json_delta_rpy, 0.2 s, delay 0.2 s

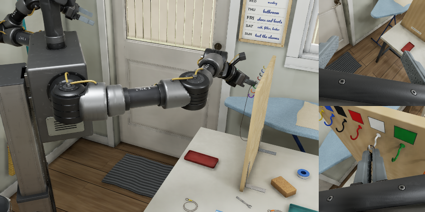R 815 -33 456, 87 4 -49, 5 -100 0, 5. L 223 509 631, 87 -2 -50, -7 -99 -7, 110. Base. Camera 66 -1181 1079, 25 84 -49, 96 -28 0

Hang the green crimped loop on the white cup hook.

{"right": {"position": {"x": -0.2, "y": -0.5, "z": -0.2}, "grip": 0.00}}
